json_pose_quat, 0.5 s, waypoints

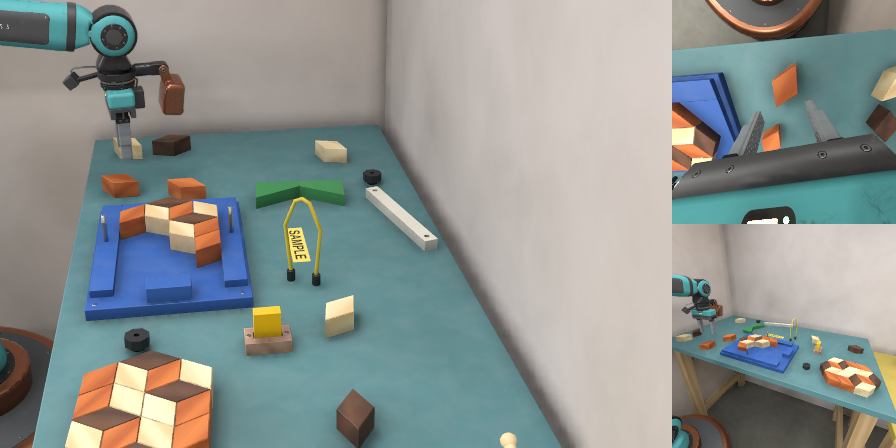R 425 -52 99, 0 -2 -100, 12 99 -2, 59. Base. Camera 112 -1746 757, 37 82 -44, 91 -41 0
{"arm": {"position": [0.425, -0.052, 0.099], "rotation": [0.001, -0.058, -0.998, 0.008], "gripper": 0.059}, "base": [0.000, 0.000, 0.000]}

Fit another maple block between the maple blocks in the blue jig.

{"arm": {"position": [0.467, 0.147, 0.067], "rotation": [-0.002, -0.234, -0.972, 0.002]}}
